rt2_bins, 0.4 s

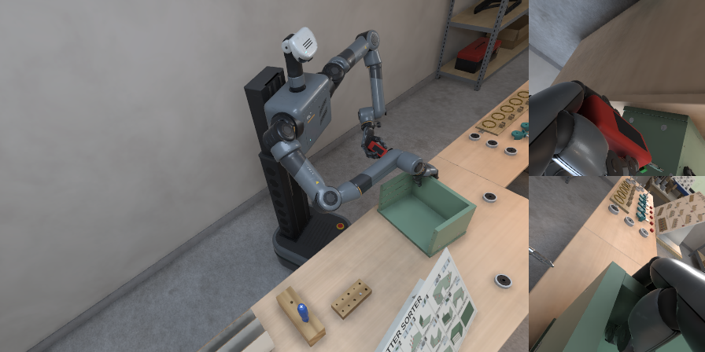R 550 86 116, 2 2 -100, 48 88 2, 9, tips 14 34 123, 25 60 125, 6 60 125, -14 61 121. L 335 202 128, 87 -48 1, 37 67 65, 36, tips 21 -22 123, 26 -73 125, 6 -75 125, -14 -66 121. Base. Camera 669 -935 1187, -51 51 -69, 81 55 -20

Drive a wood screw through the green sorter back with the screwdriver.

0 128 127 129 128 128 128 255 126 120 135 128 133 131 128 131 130 128 129 128 130 129 129 127 128 130 201 129 128 128 128 128 128 128 128 128 128 128 128 128 128 128
